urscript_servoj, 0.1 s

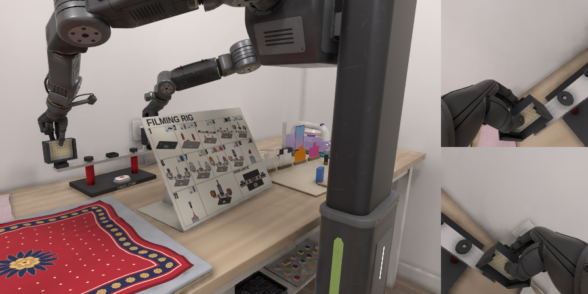R joints 68 -7 -89 35 41 -50 59, 674 38 174, 1 -1 -100, 100 1 1, 12, tips 12 25 104, 20 49 106, 5 50 105, -9 36 47, -18 35 43. L joints 74 46 -102 61 63 -32 40, 654 374 174, 0 4 -100, -100 -10 -1, 12, tips 12 -26 104, 20 -49 105, 5 -50 105, -8 -36 47, -19 -36 42. Torso joints 872. Base. Camera -306 662 356, 68 -70 -22, -72 -69 1
servoj([1.1840, -0.1157, -1.5497, 0.6034, 0.7113, -0.8681, 1.0229]) # right
rq_move(218) # right
set_thumb([0.012, 0.025, 0.104]) # right
set_index([0.020, 0.049, 0.106]) # right
set_middle([0.005, 0.050, 0.105]) # right
set_ring([-0.009, 0.036, 0.047]) # right
set_little([-0.018, 0.035, 0.043]) # right
servoj([1.2861, 0.8096, -1.7772, 1.0694, 1.1033, -0.5559, 0.7057]) # left
rq_move(218) # left
set_thumb([0.012, -0.026, 0.104]) # left
set_index([0.020, -0.049, 0.105]) # left
set_middle([0.005, -0.050, 0.105]) # left
set_ring([-0.008, -0.036, 0.047]) # left
set_little([-0.019, -0.036, 0.042]) # left
set_torso([0.872])
set_base([0.000, 0.000, 0.0000])

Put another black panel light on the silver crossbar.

servoj([1.1774, -0.1279, -1.5563, 0.5852, 0.6952, -0.8662, 1.0418]) # right
rq_move(255) # right
set_thumb([0.012, 0.026, 0.103]) # right
set_index([0.020, 0.048, 0.105]) # right
set_middle([0.005, 0.050, 0.104]) # right
servoj([1.2784, 0.7977, -1.7775, 1.0467, 1.1144, -0.5536, 0.6894]) # left
rq_move(255) # left
set_little([-0.018, -0.036, 0.042]) # left
